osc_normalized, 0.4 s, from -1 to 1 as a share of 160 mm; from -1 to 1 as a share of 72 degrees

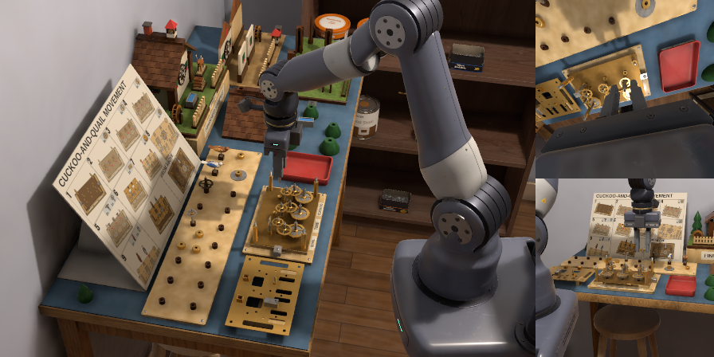R 388 -284 119, 0 0 -100, -24 -97 0, 22. Camera 462 956 1160, -3 -76 -65, -100 3 0

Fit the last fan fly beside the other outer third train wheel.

[-0.003, 0.000, -0.073, 0.000, 0.000, 0.000, 0.71]
